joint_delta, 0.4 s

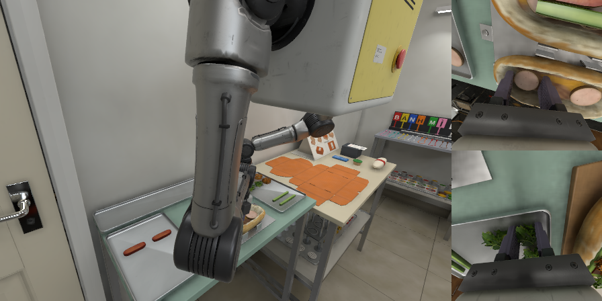R joints 25 34 -66 87 39 -71 -40, 396 -202 20, 0 0 -100, 100 0 0, 30. L joints -6 12 -55 104 -5 -100 56, 199 54 42, 0 21 -98, 0 -98 -21, 47. Torso joints 605. Camera -201 462 514, 69 -63 -35, -66 -75 4

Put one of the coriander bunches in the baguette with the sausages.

R507517506549508466515497 L503511496550507457502503
